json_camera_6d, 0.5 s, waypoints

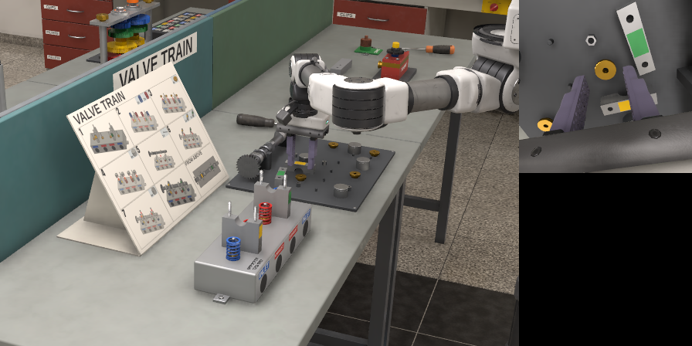R 96 -26 1998, -3 92 40, -93 -17 32, 38. Base. Camera 1671, 3 -92 -39
{"arm": {"position": [0.096, -0.026, 1.998], "rotation": [-0.365, 0.363, -0.858, -0.931, -0.169, 0.324], "gripper": 0.038}, "base": [0.000, 0.000, 0.000]}

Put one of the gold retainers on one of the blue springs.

{"arm": {"position": [0.097, -0.018, 2.005], "rotation": [-0.365, 0.366, -0.856, -0.930, -0.171, 0.324], "gripper": 0.038}, "base": [0.000, 0.000, 0.000]}
